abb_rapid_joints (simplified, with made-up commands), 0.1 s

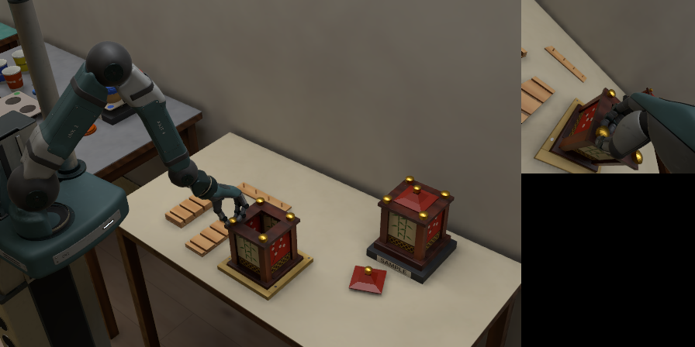R joints -61 36 130 -24 -14, 283 410 187, 14 -4 -99, 31 95 0, 15, tips 16 33 123, 23 64 125, 5 63 124. Torso joints 753. Base. Camera 1258 -616 1361, -52 62 -59, 80 60 -7
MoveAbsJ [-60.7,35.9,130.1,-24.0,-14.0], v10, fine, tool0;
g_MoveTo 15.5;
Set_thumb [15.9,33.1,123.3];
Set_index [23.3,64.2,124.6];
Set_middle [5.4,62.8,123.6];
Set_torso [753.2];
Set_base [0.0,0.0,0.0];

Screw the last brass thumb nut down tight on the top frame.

MoveAbsJ [-59.5,36.0,129.7,-22.9,-0.2], v50, fine, tool0;
g_MoveTo 0.5;
Set_thumb [18.7,58.0,113.1];
Set_index [21.5,51.2,120.4];
Set_middle [5.3,51.5,119.0];
